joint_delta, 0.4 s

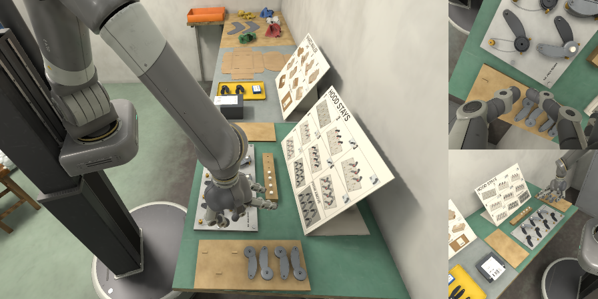R joints 59 28 14 118 -19 39 -60, 385 -339 901, 3 1 -100, 98 18 3, 8, tips 0 -17 176, 30 125 157, 0 14 178, -30 123 159. Torso joints 771. Base. Camera 307 -674 1485, 16 71 -68, 96 -27 -6

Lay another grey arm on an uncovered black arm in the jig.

R460573418360533565676501t500501500i500500500m500499500r500502498 B500500500
